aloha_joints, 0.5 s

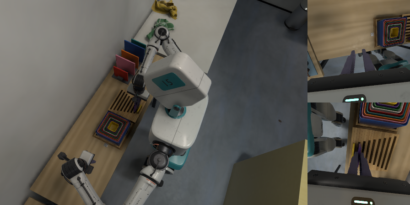R joints 105 35 -104 132 94 -74 7, 305 -93 968, 1 6 -100, 100 -3 1, 7. L joints 90 85 -67 115 111 -104 35, 345 365 1088, 0 -21 -98, 0 -98 21, 24. Torso joints 399. Base. Camera 94 427 2172, 9 -43 -90, -91 -39 10
[1.574, 1.482, -1.174, 1.999, 1.929, -1.816, 0.605, 0.19, 1.830, 0.614, -1.815, 2.309, 1.647, -1.298, 0.122, 0.05, 0.399, 0.000, 0.000, 0.000]

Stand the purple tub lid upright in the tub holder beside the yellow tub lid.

[1.573, 1.483, -1.175, 1.999, 1.929, -1.815, 0.604, 0.19, 1.818, 0.636, -1.813, 2.322, 1.630, -1.274, 0.117, 0.00, 0.399, 0.000, 0.000, 0.000]
